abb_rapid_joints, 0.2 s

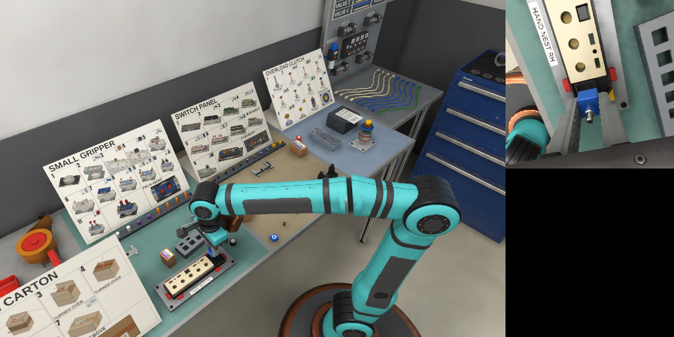R joints -44 -10 113 1 77 131, 413 343 82, 0 2 -100, 100 5 0, 21. Base. Camera -146 615 975, 59 -45 -67, -61 -80 0
MoveAbsJ [-43.9,-9.8,112.5,0.8,76.7,130.7], vmax, fine, tool0;
g_MoveTo 20.8;
Set_base [0.0,0.0,0.0];

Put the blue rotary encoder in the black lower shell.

MoveAbsJ [-43.8,-10.0,115.4,0.6,74.4,129.5], vmax, fine, tool0;
g_MoveTo 0.0;
